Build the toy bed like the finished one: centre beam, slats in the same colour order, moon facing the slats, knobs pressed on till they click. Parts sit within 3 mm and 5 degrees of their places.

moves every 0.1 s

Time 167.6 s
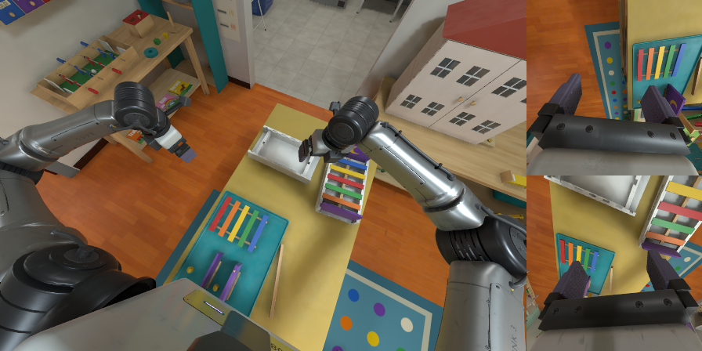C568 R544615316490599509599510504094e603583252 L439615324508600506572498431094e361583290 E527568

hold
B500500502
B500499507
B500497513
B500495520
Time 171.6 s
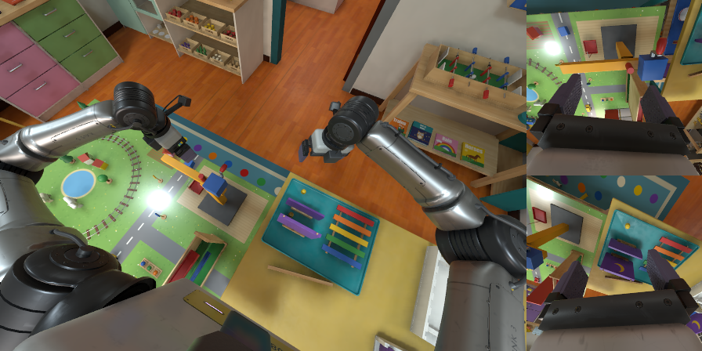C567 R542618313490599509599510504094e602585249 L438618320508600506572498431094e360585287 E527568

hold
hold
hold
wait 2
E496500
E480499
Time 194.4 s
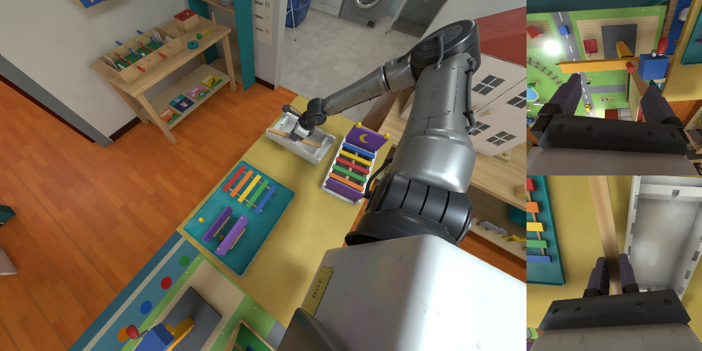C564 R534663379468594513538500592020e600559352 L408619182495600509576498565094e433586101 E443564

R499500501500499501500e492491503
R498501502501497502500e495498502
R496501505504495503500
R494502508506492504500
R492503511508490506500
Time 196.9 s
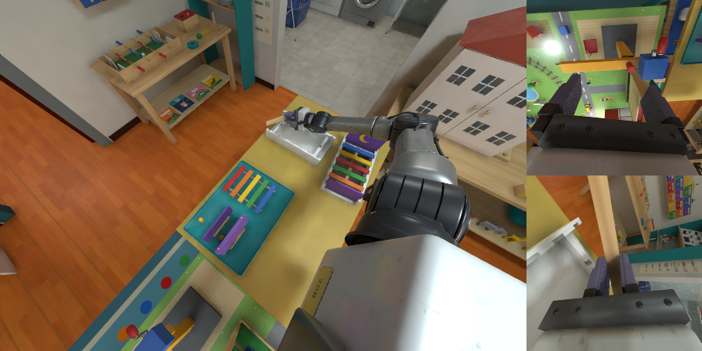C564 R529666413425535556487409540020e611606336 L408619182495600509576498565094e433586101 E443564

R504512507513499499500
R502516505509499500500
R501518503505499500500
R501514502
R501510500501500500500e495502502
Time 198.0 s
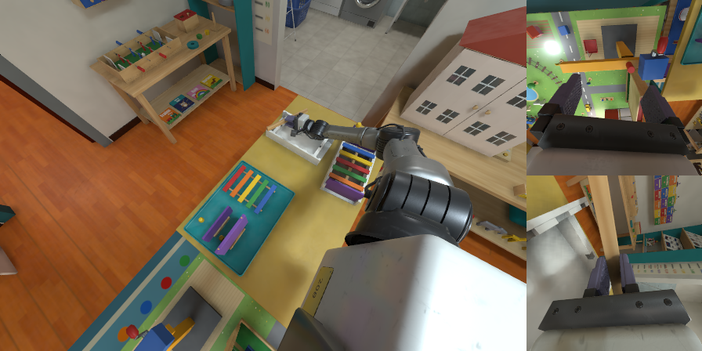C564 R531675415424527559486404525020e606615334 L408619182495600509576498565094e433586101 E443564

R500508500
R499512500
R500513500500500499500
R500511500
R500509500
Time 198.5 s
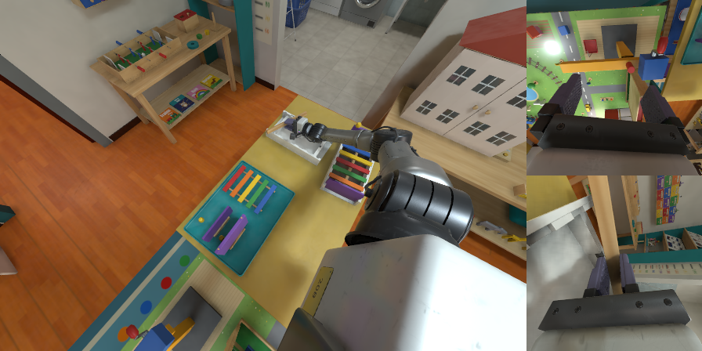C564 R531681415424528559485404525020e602618334 L408619182495600509576498565094e433586101 E443564

R500506500
R500504500
hold
hold
R500500500500500500500
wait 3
R500500500500500500523
hold
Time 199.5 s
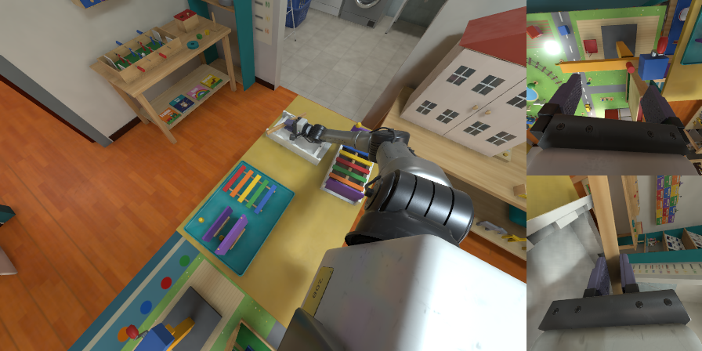C564 R531682415424527559485404525020e601619334 L408619182495600509576498565094e433586101 E443564

hold
hold
hold
hold
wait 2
R502500497
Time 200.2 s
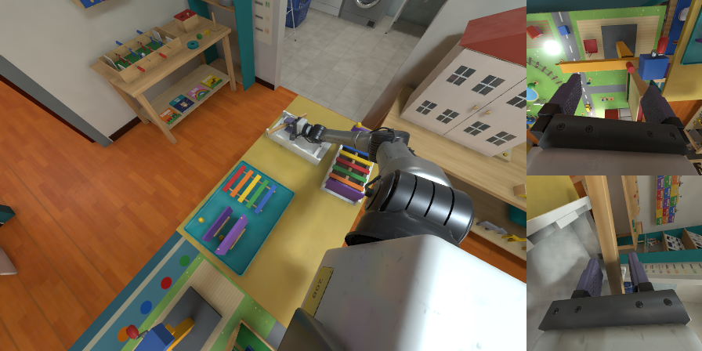C564 R531682415424527559485404525043e601619334 L408619182495600509576498565094e433586101 E443564

R504498494
R506494490
R507487488499501500500
R508479489498501498500
R508474491497501497500
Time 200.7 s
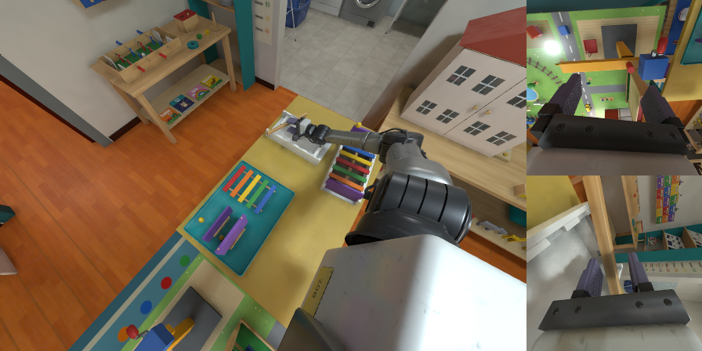C564 R534676410425529560484405526043e610615331 L408619182495600509576498565094e433586101 E443564

R507474496495503495500
R505478500493505493500
R504485503491506490500
R504492505489506489497
R504497506488506489500
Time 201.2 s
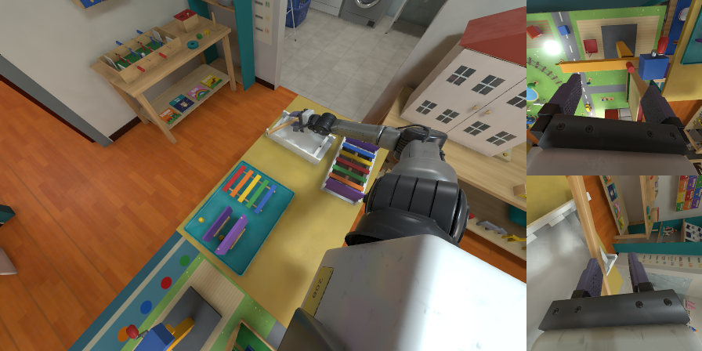C564 R537667410436548560474413542043e617609329 L408619182495600509576498565094e433586101 E443564

R504499507487506488500
R503501507486505488500e492474523
R502501507485503488496e488465529
R503501508485502489500e484463530
R503501507485502490500
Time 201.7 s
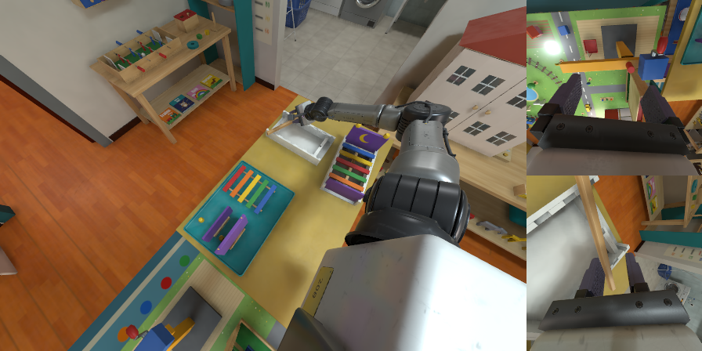C564 R539667414454574548461434564036e612595340 L408619183495600509576498565094e433586101 E443564

R503501507484501491500
R503501507483500491500
R502501506483499493500
R500502505483499494500
R500502505482499495500
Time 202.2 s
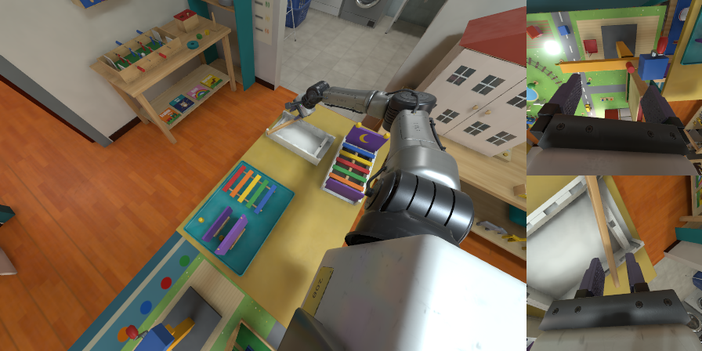C564 R540667417466591522453463580036e602595347 L408619182495600509576498565094e433586101 E443564

R500501505482498496500
R500500505482498497500
R500500504483499498500
R500500503485499499500
R500501503488499499500
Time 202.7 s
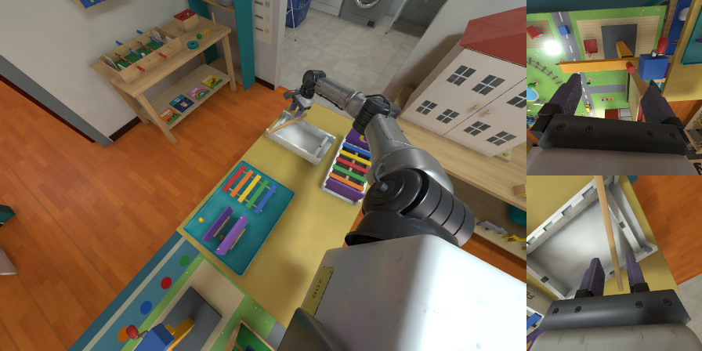C564 R540667420470595491450492586036e585604351 L408619182495600509576498565094e433586101 E443564

R500500502492499499500
R500500501495499499500
hold
hold
R501500500500500500500
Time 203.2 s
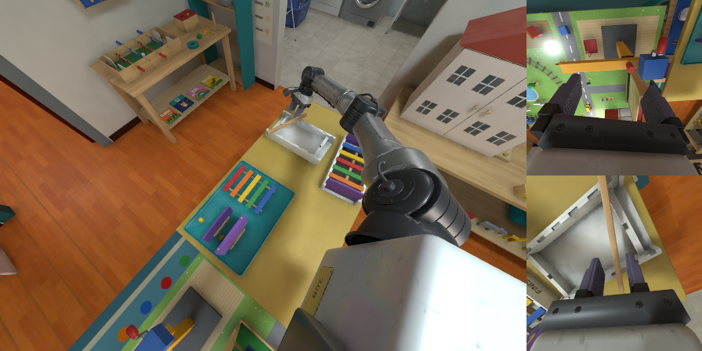C564 R540668420471594482448500586036e578604353 L408619182495600509576498565094e433586101 E443564

hold
hold
hold
R498504499
R495508497
R491514494
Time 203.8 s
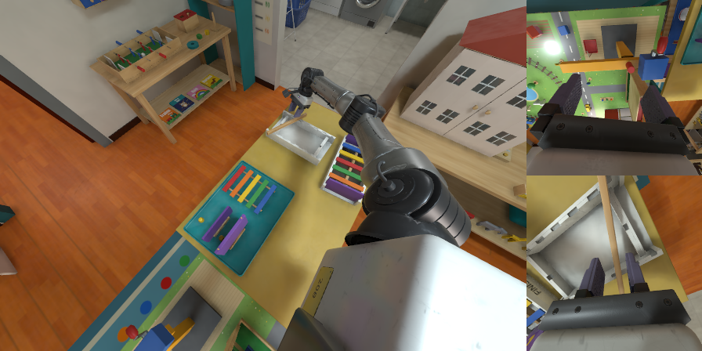C564 R539669420471594482448500586036e577605353 L408619182495600509576498565094e433586101 E443564

R488518492
R486521491
R486521492
R489518493
R492513495
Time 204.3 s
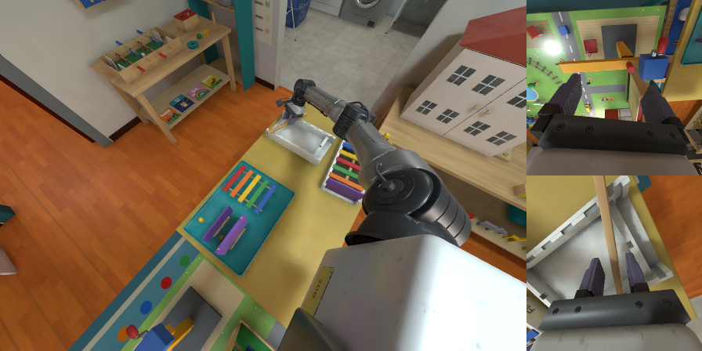C564 R532679416470594482448500586036e573610351 L408619182495600509576498565094e433586101 E443564

R495509497
R497505498
R498502500
R500501500
R500500500
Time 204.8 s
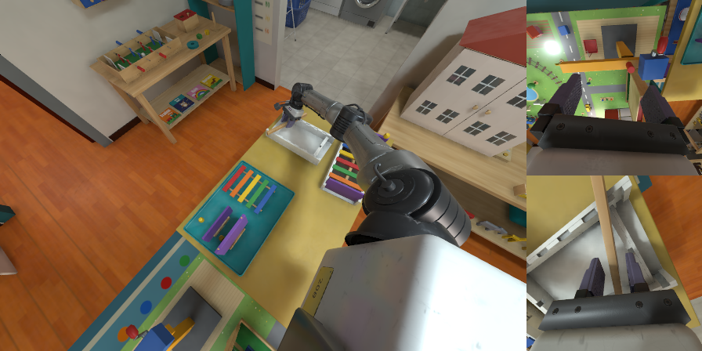C564 R531682415471594482448500586036e571612351 L408619182495600509576498565094e433586101 E443564

R500500500500501500464
hold
R500500500500500500500
hold
hold
hold
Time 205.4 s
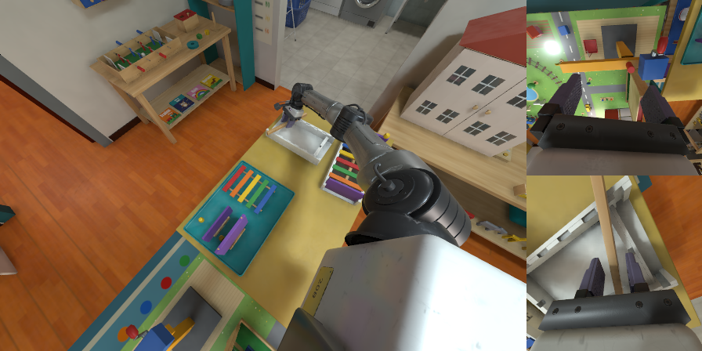C564 R531682415470594482449500586035e571612350 L408619182495600509576498565094e433586101 E443564

hold
hold
hold
hold
hold
hold
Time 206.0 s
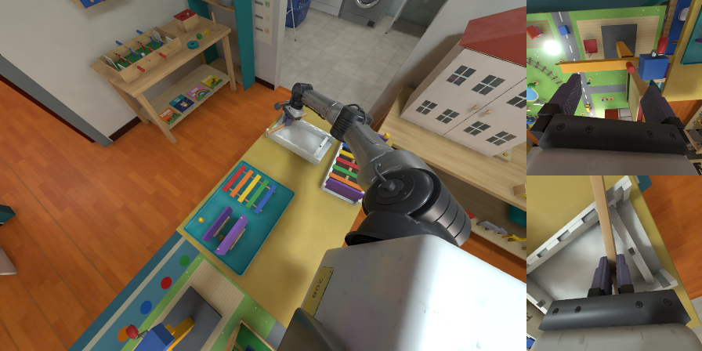C564 R531682415470594482449500586011e571612350 L408619182495600509576498565094e433586101 E443564

R501496500500501500500
R501491499501502500500
R503485499501505500500
R504482498501508501500
R506483496502512501500
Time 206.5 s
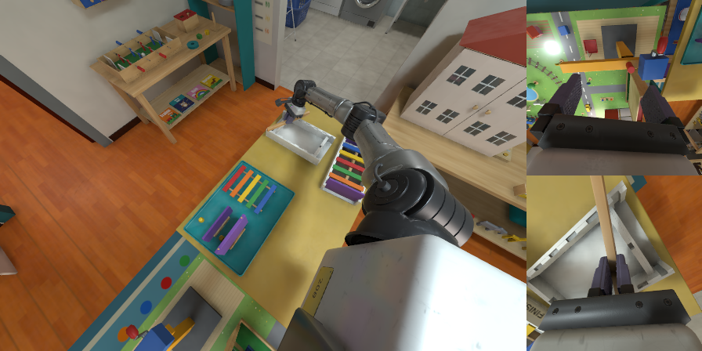C564 R532676414469594487457498590011e580609350 L408619182495600509576498565094e433586101 E443564

R507488494503514501500
R508493493503517501500
R508497493503518501500e529490492
R508499493504519501500
R509500494504519500500
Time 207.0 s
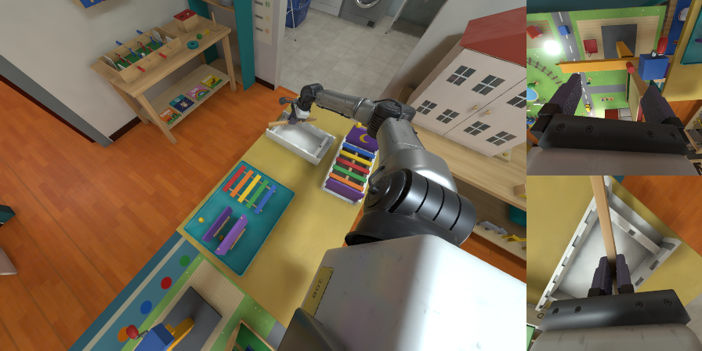C564 R536673410466594504489491599011e596603346 L408619182495600509576498565094e433586101 E443564

R510499494504519500500
R510499494504518500500
R510500493504518499500
R509499493503519499500
R509499493503519499500
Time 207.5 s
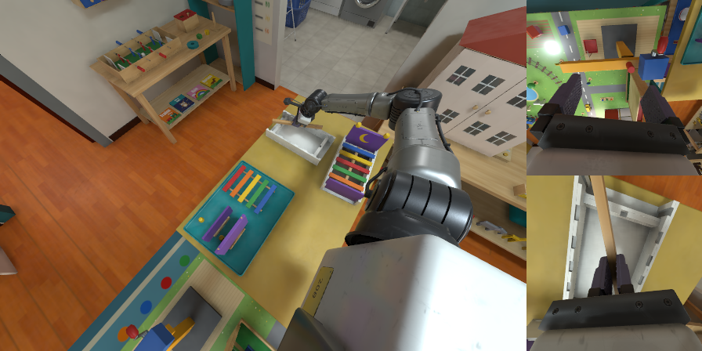C564 R541673407472593522523484596011e605592346 L408619182495600509576498565094e433586101 E443564

R510500493504519499500
R511501493503519498500e504486501
R510501493503518498500e503492500
R509503494503516499500
R508507495503514499500
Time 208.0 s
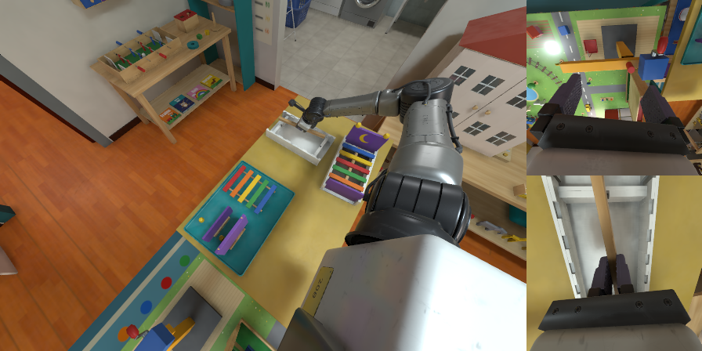C564 R547674402484592535551477583011e608585345 L408619181495600509576498564094e433586100 E443564

R506511497501510499500
R503512498501506499500
R501510499
R500507499500501500500
R500504500
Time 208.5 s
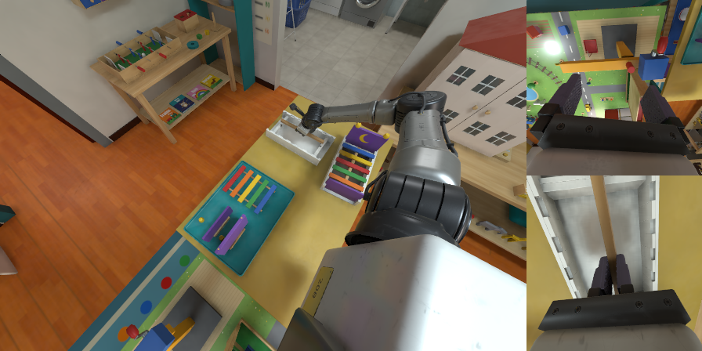C564 R548679402488592537557476578011e609592344 L408619182495600509576498565094e433586101 E443564

hold
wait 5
R500501500
R500503500
R500505500
R500506500
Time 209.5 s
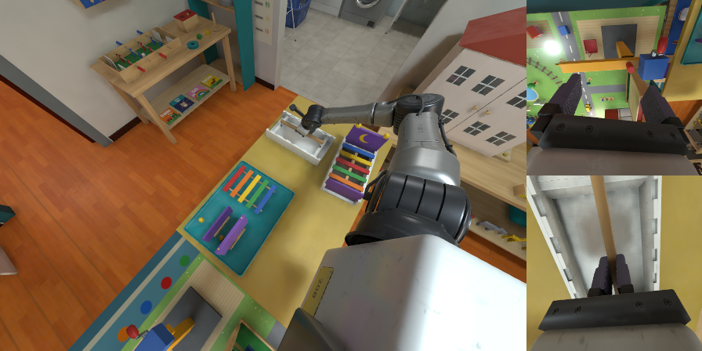C564 R548681402487592537557476578011e608594343 L408619182495600509576498565094e433586101 E443564

R500506500
R500505500
R500505501
R500506501
R500506500
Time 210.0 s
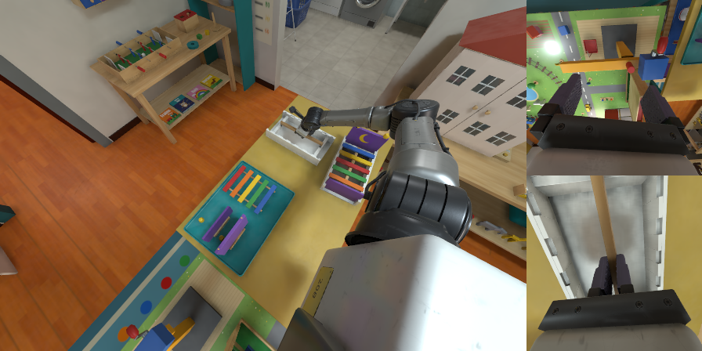C564 R548684402487592537557476578011e608598342 L408619182495600509576498565094e433586101 E443564

R500505500
R500505500
R499504502
R498502502501500501500
R498502502
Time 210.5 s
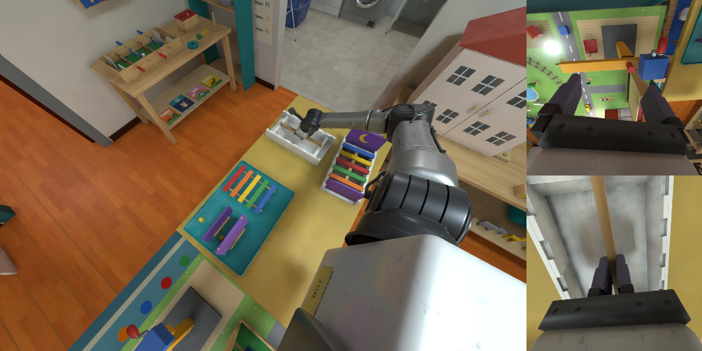C564 R548686403487592538557476578011e607601341 L408619182495600509576498565094e433586101 E443564

R499502500501500501500
R499501499499500502500
R499501498496500503500
R500502499493500506500
R501504500490500508500
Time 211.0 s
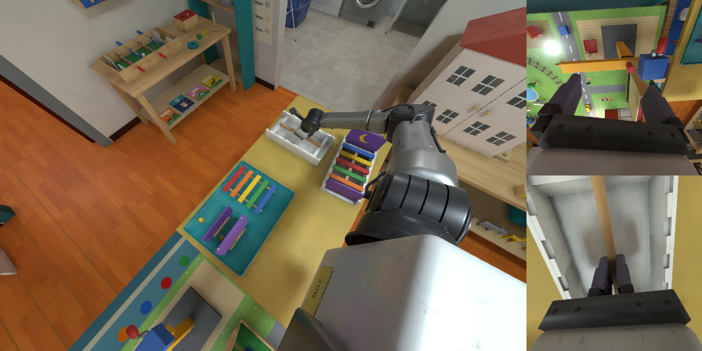C564 R547687403482593533559483579011e607601341 L408619183495600509576498565094e433586101 E443564

R501504501489500508500
R501504501491500507500
R501504501494500504500
R501504500
R500503500
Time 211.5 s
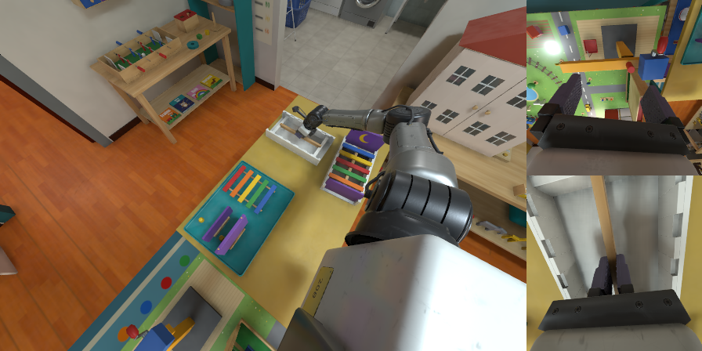C564 R548689403473594520560500580011e606603341 L408619182495600509576498565094e433586101 E443564

hold
hold
R500500500
hold
hold
hold
R500500500500500500523
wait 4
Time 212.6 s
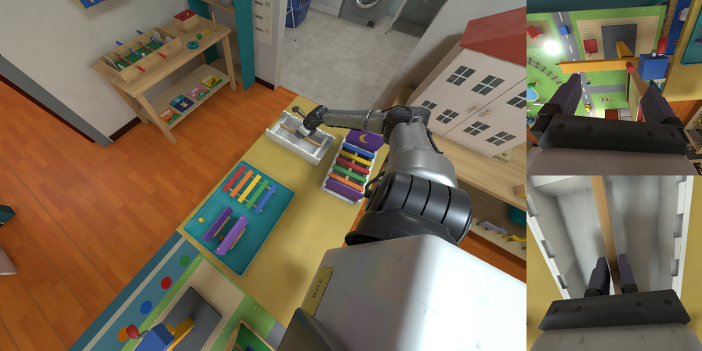C564 R548689403473594520559500580022e606603341 L408619182495600509576498565094e433586101 E443564

hold
hold
hold
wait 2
R500496500
R500489499500501500500
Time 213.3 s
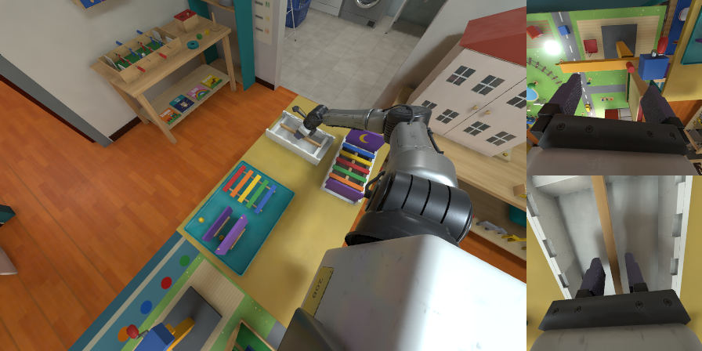C564 R548688403473594520560500580034e606602341 L408619182495600509576498565094e433586101 E443564

R499479497500502500500
R498471494500504500500
R494469488500508500500
R490471482500511500500e495443517
R486480474499514500500e483444520
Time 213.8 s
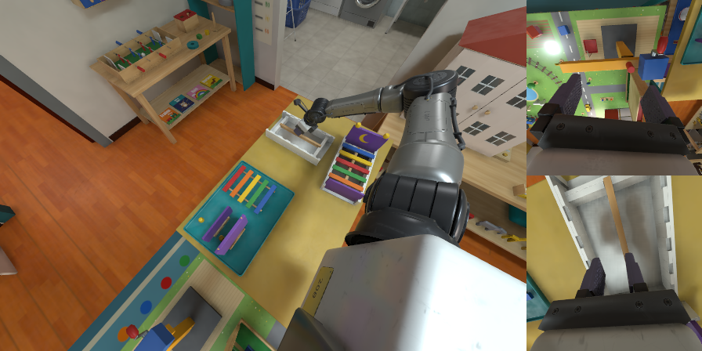C564 R544673397476594524570499571034e608581347 L408619182495600509576498565094e433586101 E443564

R484490470499516500500
R485497468499518500500
R486502467499519500500e509518493
R485502468499519500500e512531489
R484502469499519500500
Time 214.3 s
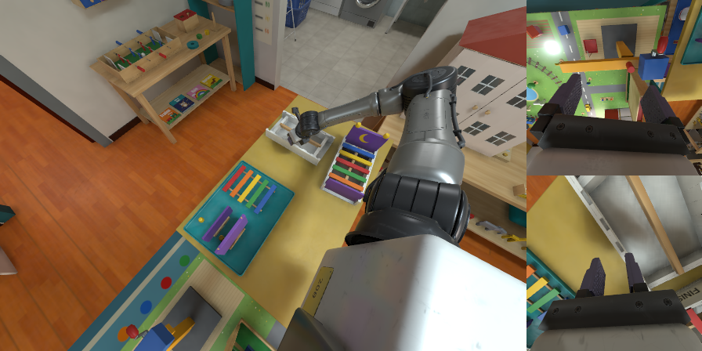C564 R536672380485594530589500545034e607580348 L408619182495600509576498565094e433586101 E443564

R484503468500519500500
R484503467500519500500
R484503467499518500500
R484503468499518500500
R485503468500519500500
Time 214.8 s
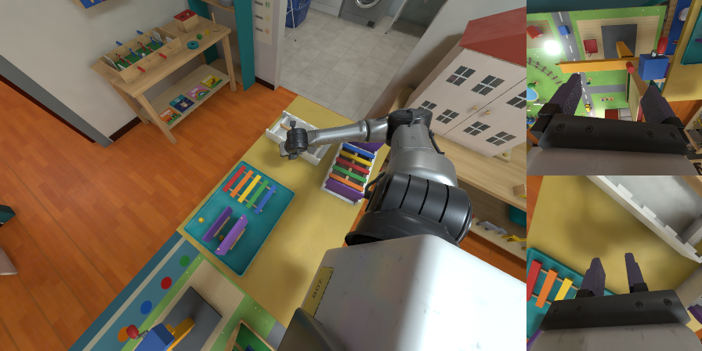C564 R528674361496595532599500511034e608603338 L408619181495600509576498564094e433586100 E443564

R485502467500519500500
R485503468499518500500
R484503468499518500500
R484503468500518500500
R485503467499518500500e477529489
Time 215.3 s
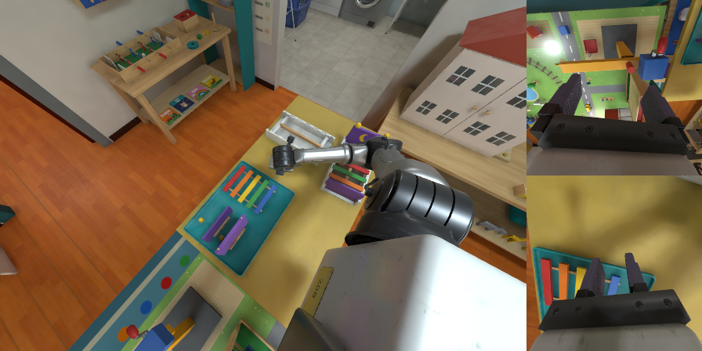C564 R520676343507595531597500476034e599625329 L408619181495600509576498564094e433587100 E443564

R485503467499518500500e476519497
R485502469500518500500e474514501
R486504470500517500500e475512501
R487507472499515500500e477509501
R491509479499512500500e482505502
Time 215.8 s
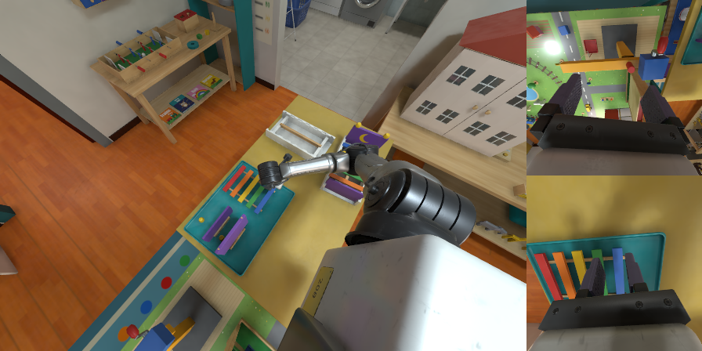C564 R512678328516595527586500448034e586632330 L408619182495600509576498565094e433586101 E443564

R493510486499508500500e487503503
R497509493499504500500e492501503
R498506497500502500500e496498503
R500503499e498498502
R500501500
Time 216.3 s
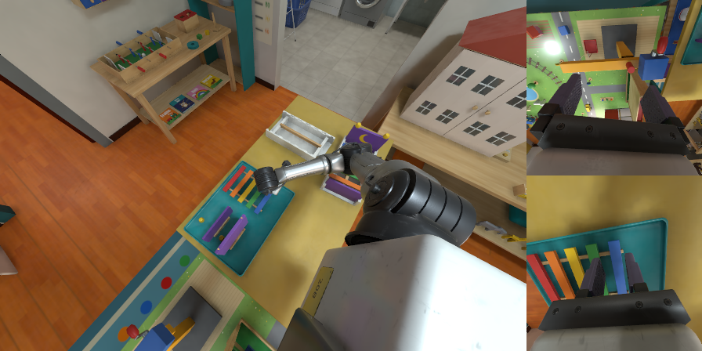C564 R511682324518595526582500443034e582633330 L408620181495600509576498564094e433586100 E443564

hold
hold
R499504499e499499502
R499510498e497498503
R498517497e495499502
R498522496e495503498
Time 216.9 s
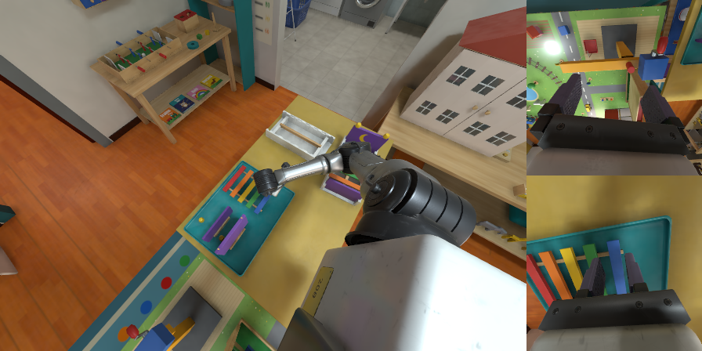C564 R510686323518595526582500443034e581633331 L408619181495600509576498564094e433586100 E443564

R498524496
R498522497500501500500
R499515499
R499508499
R500503500
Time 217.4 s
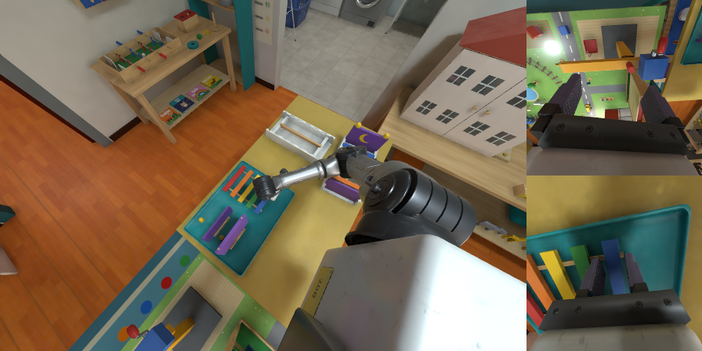C564 R510695322518595526582500442034e579636328 L408620181495600509576498564094e433586100 E443564

hold
hold
R500500500500500500466
hold
hold
hold
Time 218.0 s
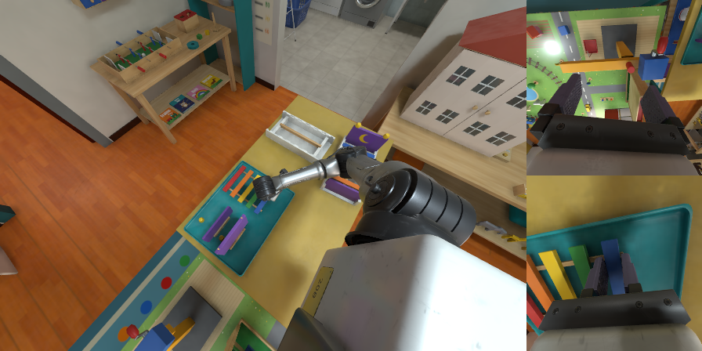C564 R510695322518595526582500442022e579636328 L408620181495600509576498564094e433586100 E443564

hold
hold
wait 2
R500495500
R502489502
R505481506500500501500
